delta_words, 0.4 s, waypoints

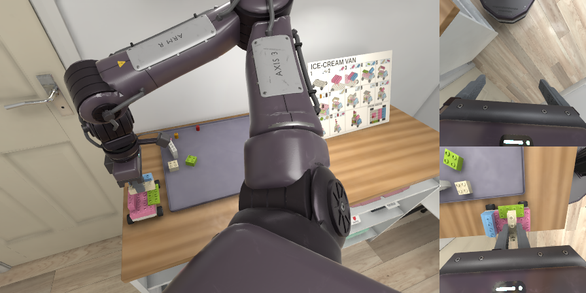R -205 430 314, -1 100 3, 29 3 -96, 15. L -441 405 40, 0 100 0, -45 0 -89, 110. Base. Head -63 43. Camera 545, 0 69 73, 100 0 0

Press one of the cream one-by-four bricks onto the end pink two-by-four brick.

R left 2 down 10 near 42 tipnear 2 ccw 1 tipright 1 close 14 L right 0 tipaway 0 B500500500
